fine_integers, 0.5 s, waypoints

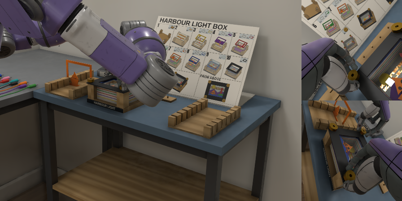R 477 -74 91, 0 -1 -100, 67 74 -1, 20, tips 15 29 125, 24 65 125, 7 63 125, -10 40 63. L 595 73 92, 0 0 -100, -94 35 0, 21, tips 14 -30 124, 24 -66 125, 7 -65 126, -10 -40 61. Base. Camera -519 -898 503, 77 55 -34, 59 -81 2
47660,-7367,9099,-11226,-29320,130,1981,1525,2915,12460,2354,6495,12517,664,6299,12514,-1023,4036,6281,59477,7328,9199,-17858,25801,52,2080,1361,-2953,12419,2449,-6557,12520,660,-6510,12559,-974,-4034,6141,0,0,0

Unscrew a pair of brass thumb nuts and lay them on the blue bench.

47739,-7342,9151,-23386,-20975,-35,255,1608,4060,12168,2307,6040,12420,628,5772,12316,-1023,4024,6300,59571,7393,9250,-4223,31059,-67,287,1581,-4014,12144,2269,-6116,12417,569,-5916,12348,-973,-4070,6270,0,-3,0
